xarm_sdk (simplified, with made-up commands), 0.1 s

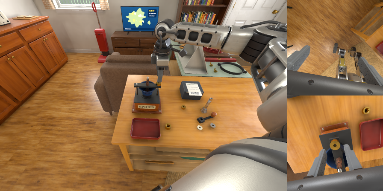R 480 -308 222, -1 0 -100, -88 48 0, 40. L 417 288 426, 0 0 -100, 0 -100 0, 110. Base. Head -27 46. Camera 112 -36 549, 62 -31 -72, -45 -89 0
right.set_servo_cartesian([480.1, -308.0, 222.1, 179.8, -0.3, -118.7])
right.set_gripper_position(309)
left.set_servo_cartesian([416.9, 288.0, 426.3, 179.9, 0.0, 0.0])
left.set_gripper_position(850)
base.move(0.0, 0.0, 0.0)
head.move(-26.6, 45.7)

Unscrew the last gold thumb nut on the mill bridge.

right.set_servo_cartesian([479.6, -308.9, 194.1, 179.8, -0.1, -119.2])
left.set_servo_cartesian([416.8, 287.9, 426.4, 179.9, 0.1, 0.0])
base.move(-0.2, 0.0, 0.0)
